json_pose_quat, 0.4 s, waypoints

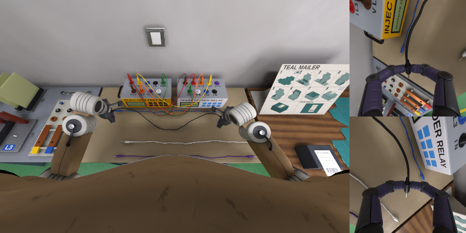R 364 -257 97, 40 -10 -91, 79 -45 40, 6, tips 0 -12 129, 0 10 130. L 376 331 137, 38 19 -90, -84 -34 -43, 7, tips 0 12 129, 0 -11 130. Base. Head 0 63. Camera 76 0 671, 45 0 -89, 0 -100 0
{"right": {"position": [0.364, -0.257, 0.097], "rotation": [0.151, 0.839, 0.500, 0.151], "gripper": 0.006, "thumb": [0.000, -0.012, 0.129], "index": [0.000, 0.010, 0.130]}, "left": {"position": [0.376, 0.331, 0.137], "rotation": [0.190, -0.812, 0.540, -0.108], "gripper": 0.007, "thumb": [0.000, 0.012, 0.129], "index": [0.000, -0.011, 0.130]}, "base": [0.000, 0.000, 0.000], "head": [0.000, 1.099]}

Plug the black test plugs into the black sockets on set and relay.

{"right": {"position": [0.417, -0.244, 0.145], "rotation": [0.134, 0.846, 0.383, 0.347], "gripper": 0.000, "thumb": [0.000, 0.007, 0.116], "index": [0.000, -0.019, 0.106]}, "left": {"position": [0.442, 0.257, 0.209], "rotation": [0.169, -0.844, 0.409, -0.303], "gripper": 0.000, "thumb": [0.000, -0.007, 0.116], "index": [0.000, 0.017, 0.108]}, "head": [-0.003, 1.097]}
